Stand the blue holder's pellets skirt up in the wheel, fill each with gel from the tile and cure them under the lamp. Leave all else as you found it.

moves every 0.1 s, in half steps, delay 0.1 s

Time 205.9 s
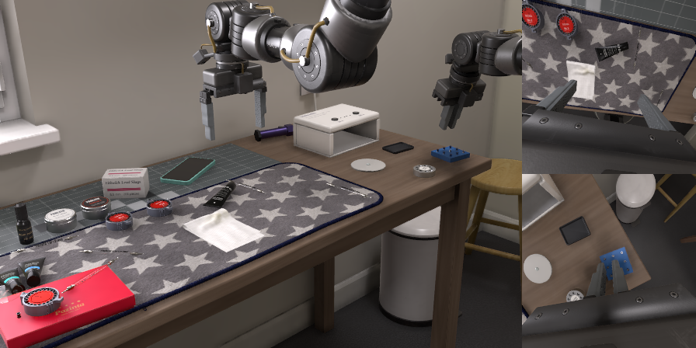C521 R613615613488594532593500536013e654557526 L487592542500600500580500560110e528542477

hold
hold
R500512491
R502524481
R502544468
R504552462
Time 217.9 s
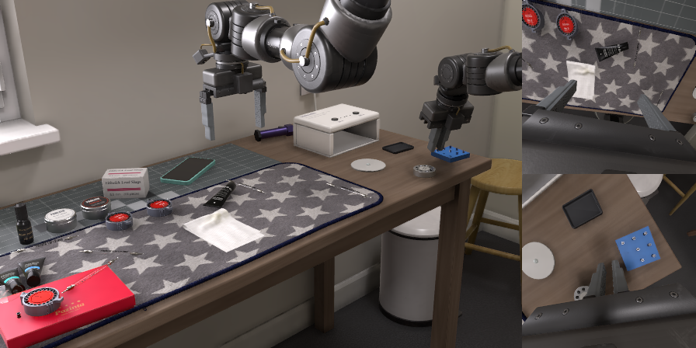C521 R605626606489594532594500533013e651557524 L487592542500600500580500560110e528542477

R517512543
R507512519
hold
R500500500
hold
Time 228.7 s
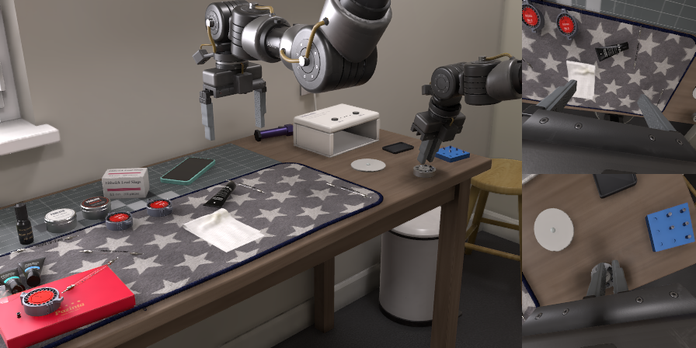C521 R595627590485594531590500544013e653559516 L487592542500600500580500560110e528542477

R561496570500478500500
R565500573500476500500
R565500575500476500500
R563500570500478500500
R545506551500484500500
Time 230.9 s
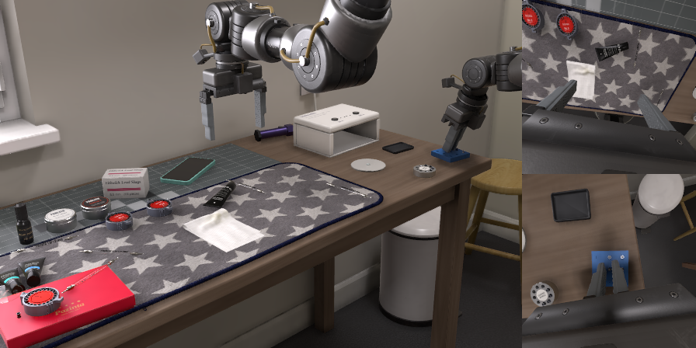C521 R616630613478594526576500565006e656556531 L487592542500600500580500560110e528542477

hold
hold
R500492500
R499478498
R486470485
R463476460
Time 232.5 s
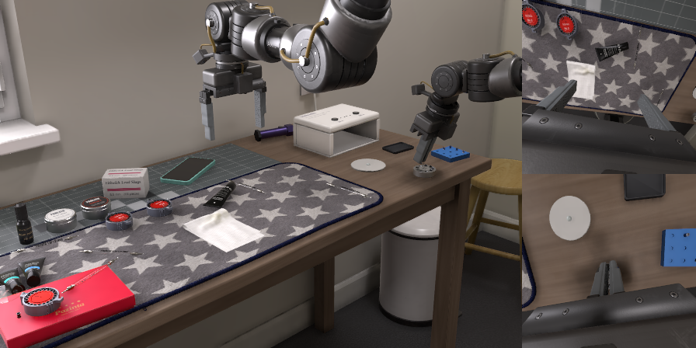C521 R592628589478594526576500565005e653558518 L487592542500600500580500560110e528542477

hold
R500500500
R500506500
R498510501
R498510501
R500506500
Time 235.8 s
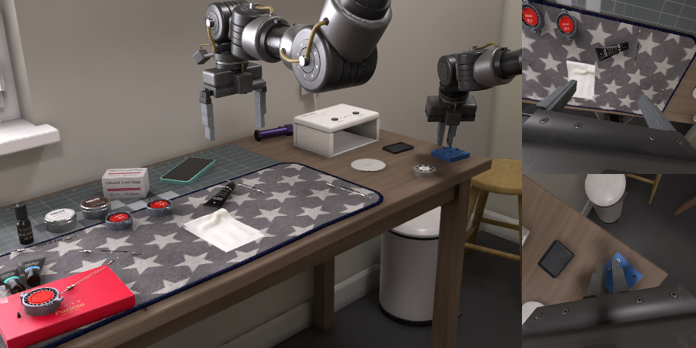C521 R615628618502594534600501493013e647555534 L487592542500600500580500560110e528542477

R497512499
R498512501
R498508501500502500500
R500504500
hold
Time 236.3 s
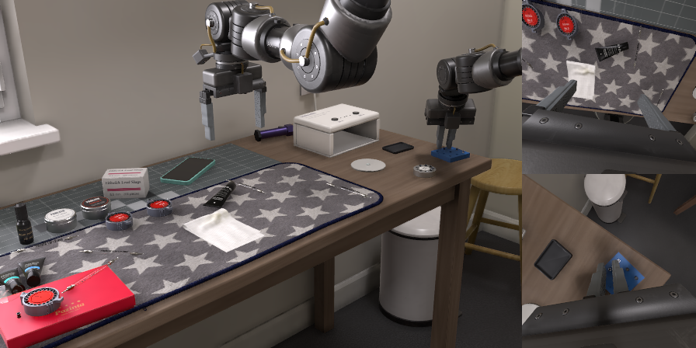C521 R614630618502594534600500493013e646554535 L487592542500600500580500560110e528542477

hold
R500500500500500500493
hold
hold
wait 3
R500492500
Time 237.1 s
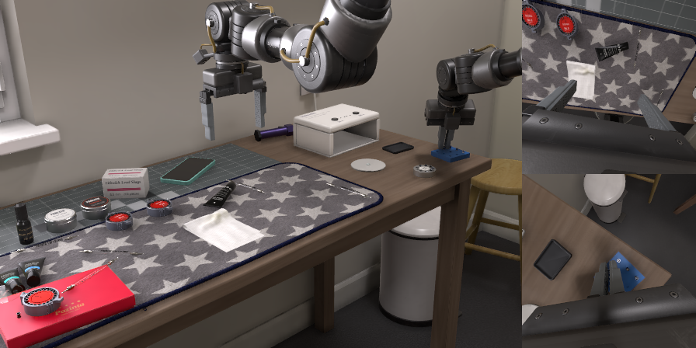C521 R614630618502594534600500493005e646554535 L487592542500600500580500560110e528542477

R500480500
R491472486
R474474466
R457484443
R443492428
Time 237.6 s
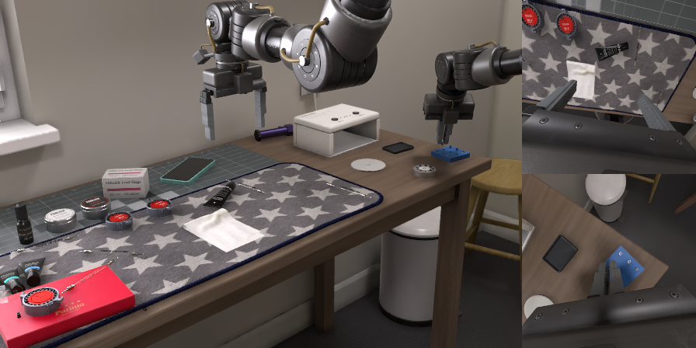C521 R611625615502594534600501493005e647555532 L487592542500600500580500560110e528542477

R437498422
R438500419
R437500422
R440502422
R451508435
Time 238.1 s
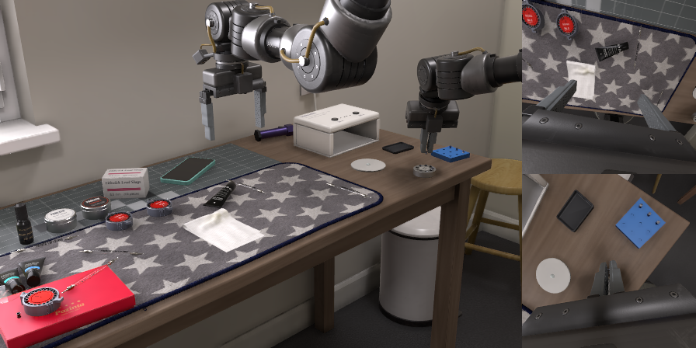C521 R596625596502594534600501493005e644556524 L487592542500600500580500560110e528542477

R467518456
R486520480
hold
R500504500
hold
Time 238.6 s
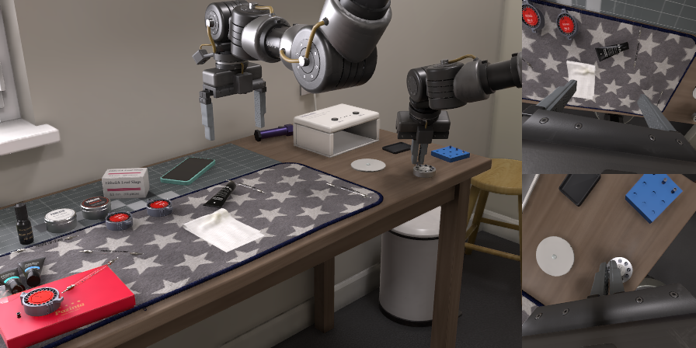C521 R590628588502594534600500492005e640556520 L487592542500600500580500560110e528542477

R500500500
hold
R498504501
R498510501
R500512500
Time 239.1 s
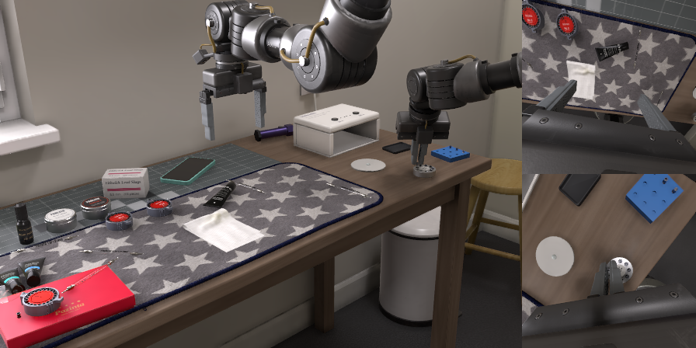C521 R590628588502594534600500493005e640556520 L487592542500600500580500560110e528542477

R502508499
hold
R500500500500500500510
R500500500500500500508
hold
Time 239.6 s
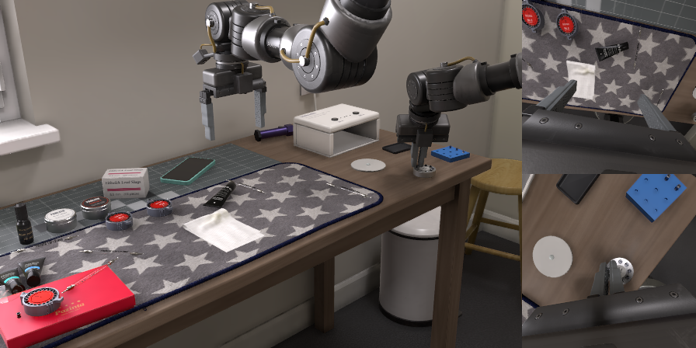C521 R590630588502594534600500493006e640556520 L487592542500600500580500560110e528542477

hold
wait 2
R500498500
R503486501500498500500
R509476505
R533476522500490500500
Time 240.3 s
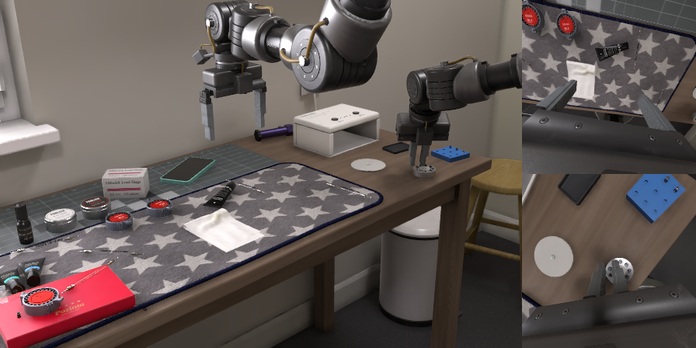C521 R590628588502594534600500493013e640556520 L487592542500600500580500560110e528542477

R558486541500484500500
R575496554500478500500
R581500556500476500500
R582500558500474500500
R584500557500476500500
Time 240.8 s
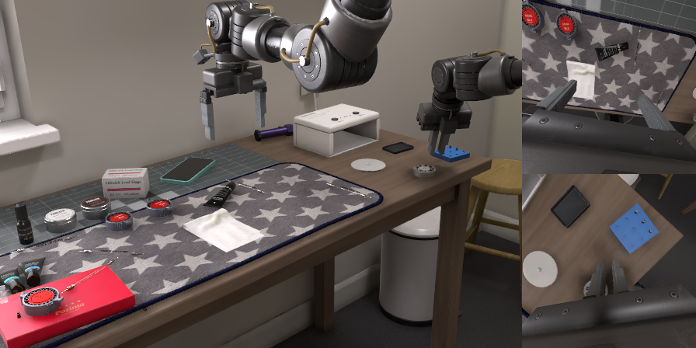C521 R606626599497594534600500509013e651558521 L487592542500600500580500560110e528542477

R581498556502476499500
R576500552502478499500
R557508539500482500500
R535514525498490501500
R515512513500496500500
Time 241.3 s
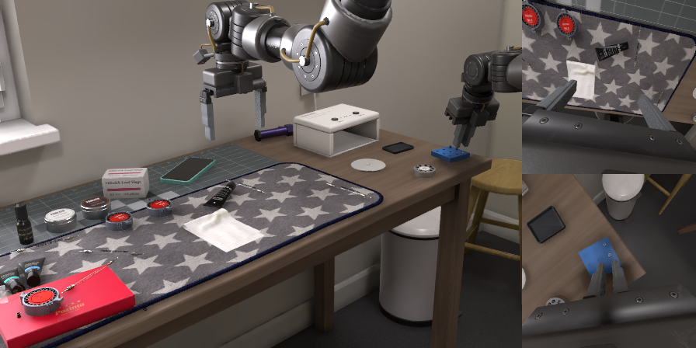C521 R623627610491594533596500526013e658558522 L487592542500600500580500560110e528542477

hold
hold
R501500497500500500500
hold
hold
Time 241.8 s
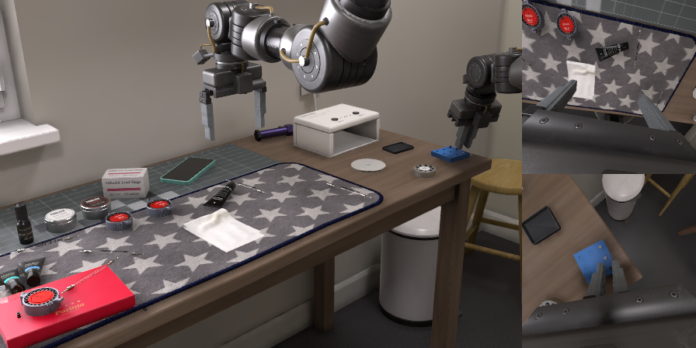C521 R624628611491594533596500527013e658558523 L487592542500600500580500560110e528542477

R500506500
R500510500
R500512500
R501508502
hold
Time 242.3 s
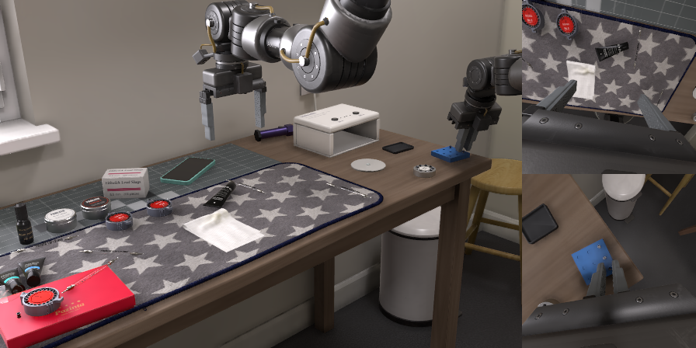C521 R624630611491594533596500527013e658558524 L487592542500600500580500560110e528542477

hold
hold
R499500498500500500493
hold
hold
hold
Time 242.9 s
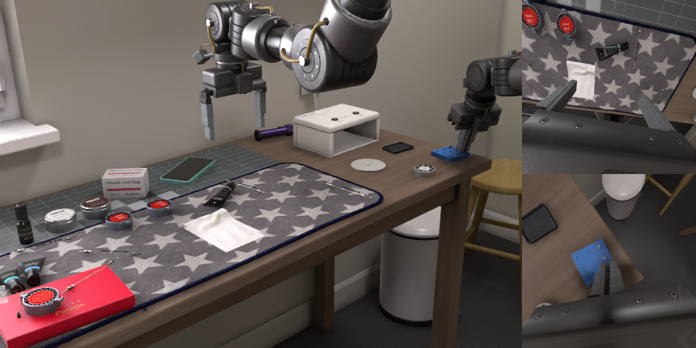C521 R624630611491594533596500527005e658558524 L487592542500600500580500560110e528542477

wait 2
R500492500
R500478500
R485470487
R459474466
R433486448
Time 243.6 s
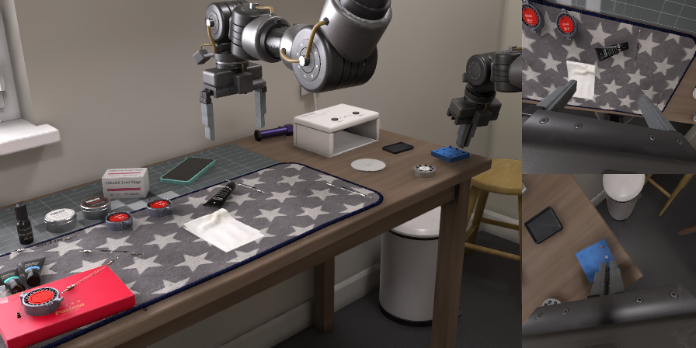C521 R622626610491594533596500527005e658558523 L487592542500600500580500560110e528542477

R418494437
R412498434
R411500432
R412500434
R412500434
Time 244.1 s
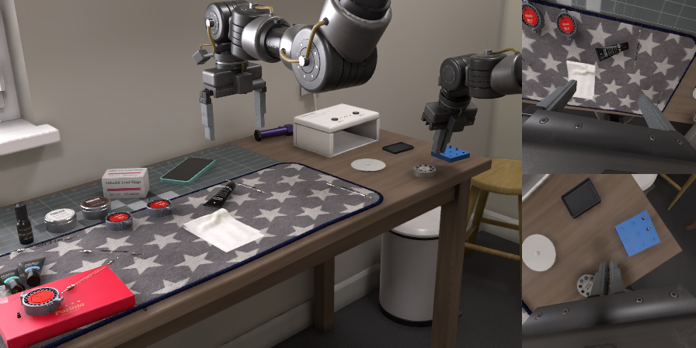C521 R602625595491594533596500527005e655559518 L487592542500600500580500560110e528542477

R428506444
R450516462
R475520481
R490514494
hold
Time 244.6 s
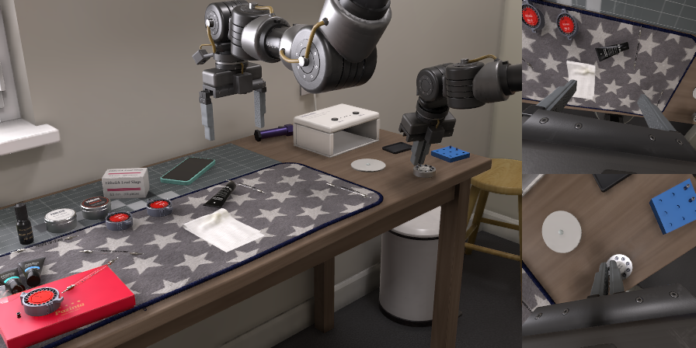C521 R589628585491594533596500527005e649558517 L487592542500600500580500560110e528542477

hold
hold
R500504500
R500510500
R500510500
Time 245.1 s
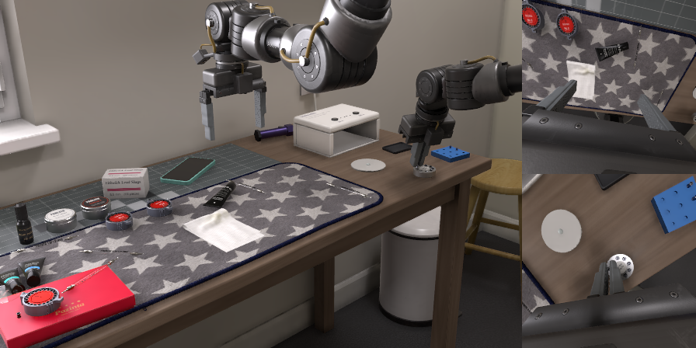C521 R589628585491594533596500527005e648558517 L487592542500600500580500560110e528542477

R502508499
hold
R500502500500500500510
R500500500500500500508
hold
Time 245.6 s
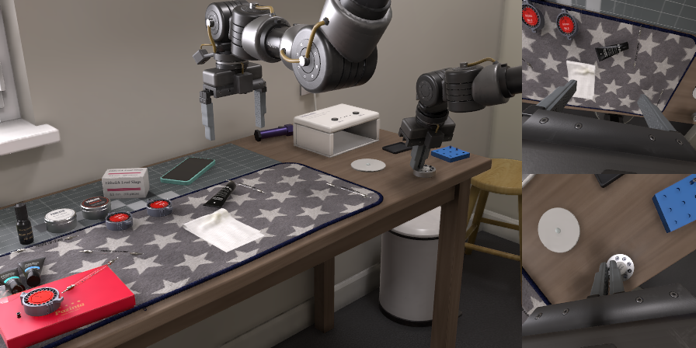C521 R589630585491594533596500527012e648558517 L487592542500600500580500560110e528542477

hold
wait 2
R500496500
R502484504500498500500
R509474509500496500500
R533478531500490500500
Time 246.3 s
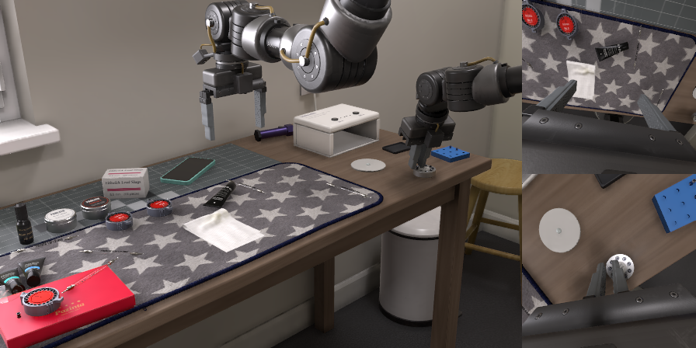C521 R589629585491594533596500528013e648558517 L487592542500600500580500560110e528542477

R555488553500484500500
R572498570500478500500
R576500574500476500500
R577500576500476500500
R576498574500476500500
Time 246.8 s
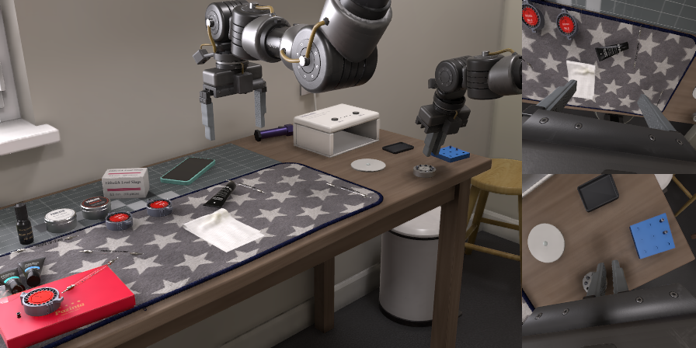C521 R602626597486594531591500541013e654558519 L487592542500600500580500560110e528542477

R574498573500476500500
R571502568500478500500
R553508554500484500500
R537514535500490500500
R516510514
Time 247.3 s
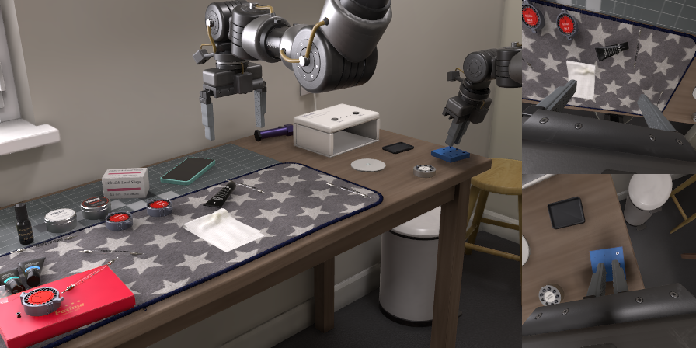C521 R619626614481594528582500557013e657557529 L487592542500600500580500560110e528542477

R506504504500498500500
hold
hold
hold
R500506500
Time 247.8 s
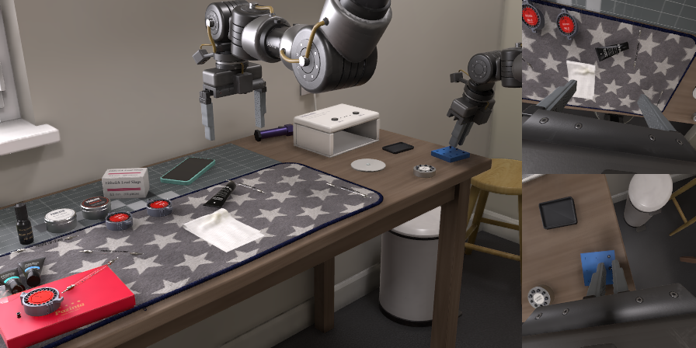C521 R621628616480594528581500559013e658556531 L487592542500600500580500560110e528542477

R500512500
R500512500
R500508500
hold
hold
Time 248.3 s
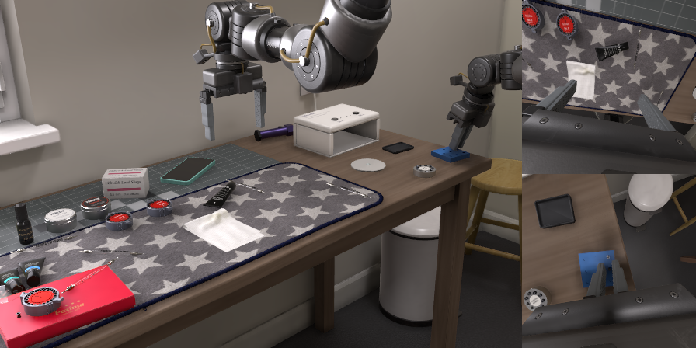C521 R621630616480594528581500559013e658556531 L487592542500600500580500560110e528542477

hold
R499500498500500500493
hold
hold
R500500500
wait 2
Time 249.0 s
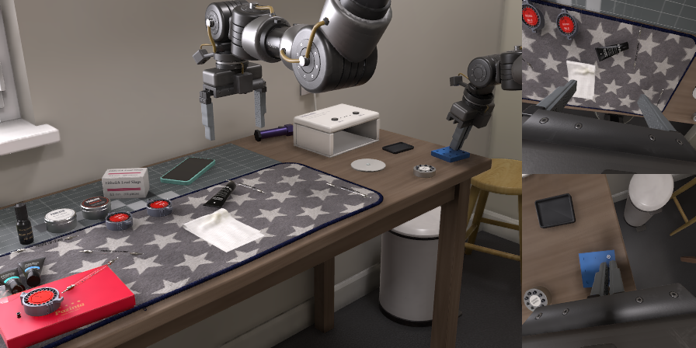C521 R621630616480594528581500559004e658556531 L487592542500600500580500560110e528542477

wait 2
R500492500
R500478500
R486470485
R462476458
R440486431
R427494420
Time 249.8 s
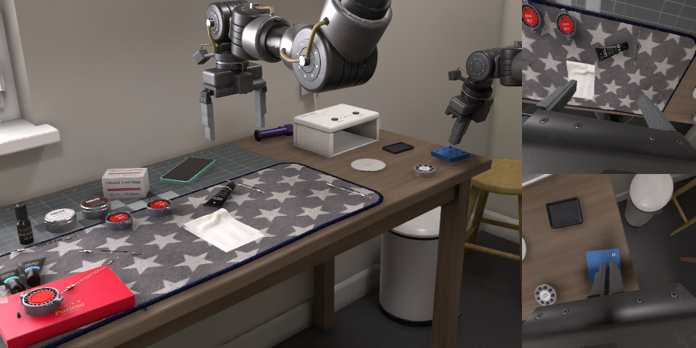C521 R618626613480594527581500559004e657557528 L487592543500600500580500560110e528542477

R425498414
R423500415
R423500415
R424500417
R436506429
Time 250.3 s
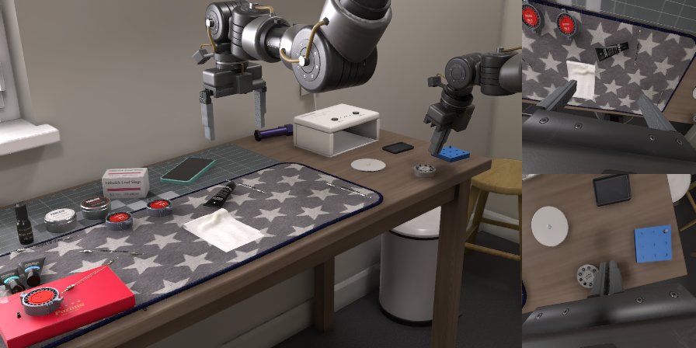C521 R600625593480594528581500559004e657559516 L487592542500600500580500560110e528542477

R456518450
R479522475
R491514491
hold
hold
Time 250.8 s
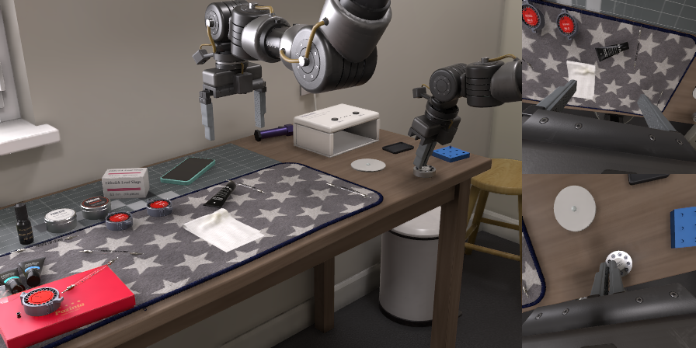C521 R590628582480594528581500559004e655559514 L487592542500600500580500560110e528542477

hold
R500504500
R500510500
R500510500
R500508500
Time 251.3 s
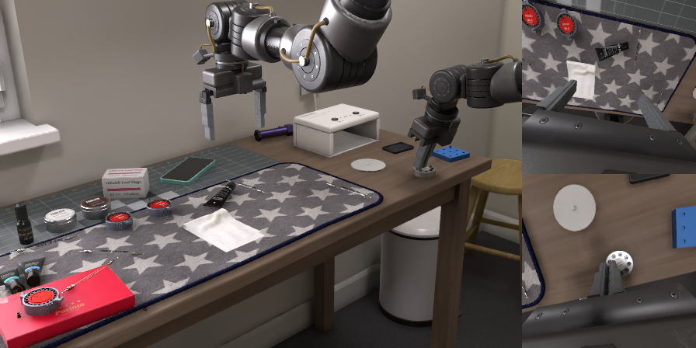C521 R590629582480594528581500559004e655559514 L487592542500600500580500560110e528542477

R500504500
R500502500500500500509
hold
hold
hold
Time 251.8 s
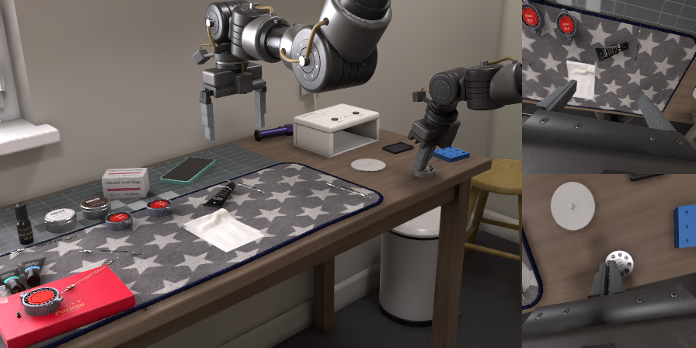C521 R590630582480594528581500559005e655559514 L487592542500600500580500560110e528542477

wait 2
R500496500
R504484503
R511474513500496500500
R528476540500486500500
R548488566500478500500
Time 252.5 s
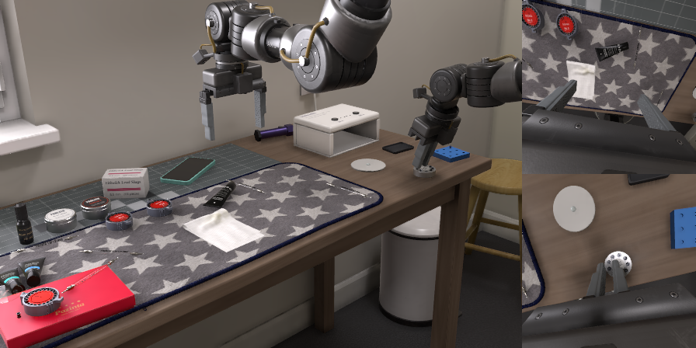C521 R591627583480594527581500559013e656559514 L487592542500600500580500560110e528542477

R562498586500472500500
R564500591500472500500
R565500593500470500500
R564500591500470500500
R564500589500470500500
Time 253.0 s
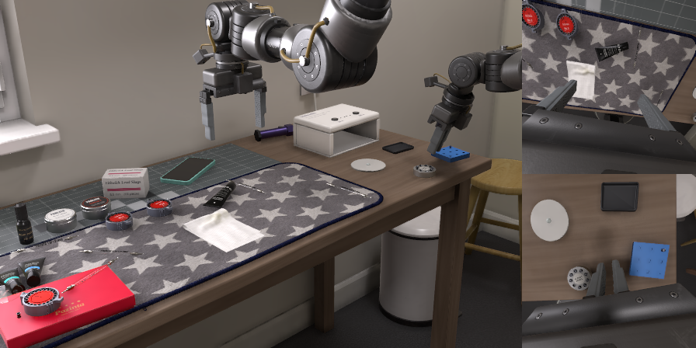C521 R604626602475594523566500575013e656558524 L487592542500600500580500560110e528542477

R562498586500474500500
R547506564500480500500
R532512542500486500500
R516512519
hold
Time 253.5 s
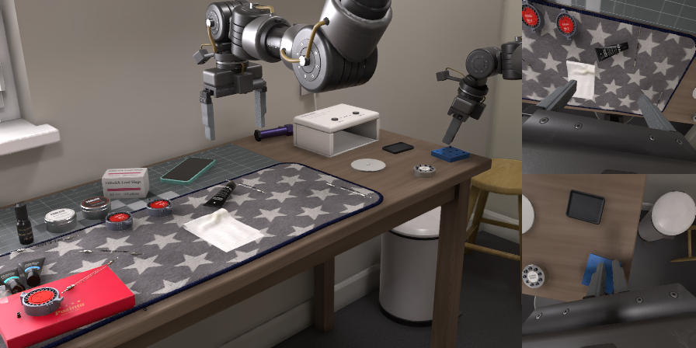C521 R617627619470594517549500587013e659553543 L487592543500600500580500560110e528542477

R501500497500500500500
hold
R500500500
R500504500
R500510500
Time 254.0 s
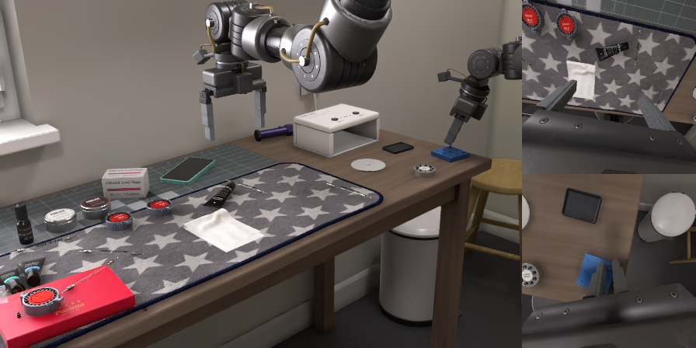C521 R618628620470594517549500587013e659552545 L487592542500600500580500560110e528542477

R500512500
R498510501
R500506500
hold
R500500500
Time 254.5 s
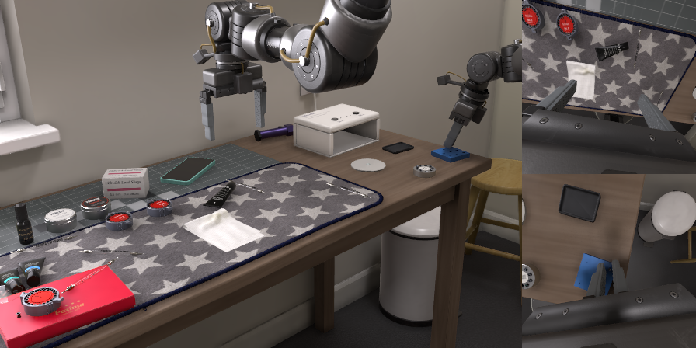C521 R618630620470594517549500587013e659552545 L487592542500600500580500560110e528542477

R500500500500500500493
hold
hold
hold
R500500500500500500497
hold
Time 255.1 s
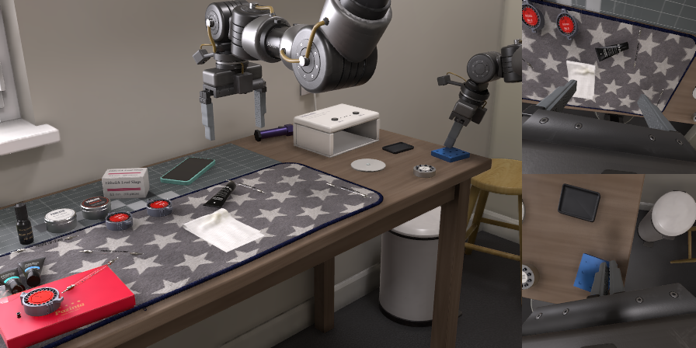C521 R618630620470594517549500587005e659552546 L487592542500600500580500560110e528542477

R499498498
R499484498500500500507
R494470492
R479470466
R460482435
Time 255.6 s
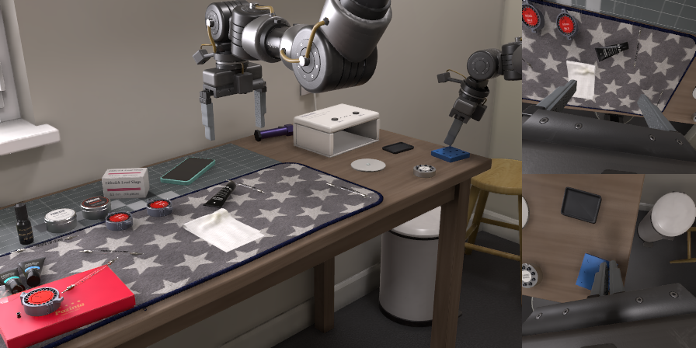C521 R617627620470594517549500587005e659552544 L487592542500600500580500560110e528542477

R445492409e480526414
R439496403
R437500397
R438500401
R439500403
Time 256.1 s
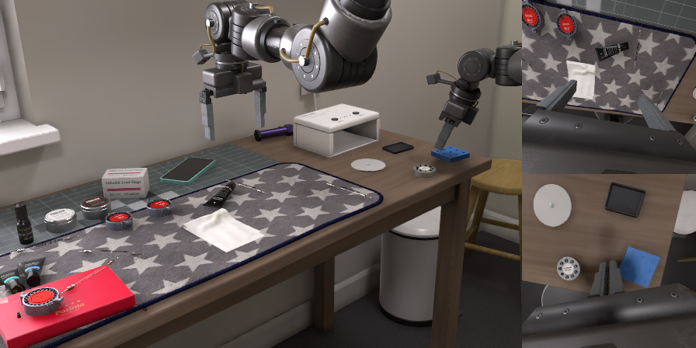C521 R605625600471594517549500587005e656557526 L487592542500600500580500560110e528542477

R441502406
R454512429
R472520456
R489518481
hold
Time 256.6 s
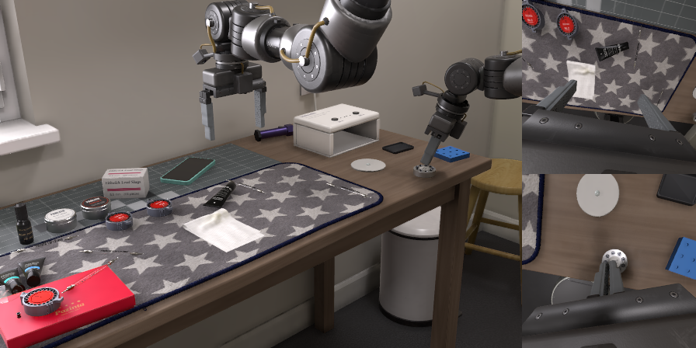C521 R593627581470594517549500587005e657559514 L487592542500600500580500560110e528542477

hold
hold
hold
R500506500
R500510500
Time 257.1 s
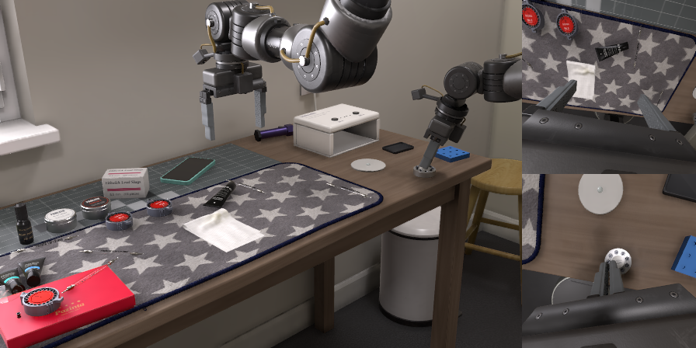C521 R593628580470594517549500587005e657559514 L487592542500600500580500560110e528542477

R501512502
hold
R500504500
R500502500500500500510
R500500500500500500508
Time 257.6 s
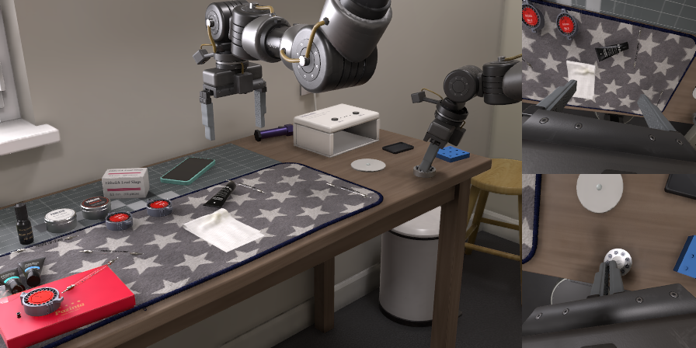C521 R592630580470594517549500587005e657559514 L487592542500600500580500560110e528542477

hold
hold
hold
hold
R500498500500500500509
R500482500
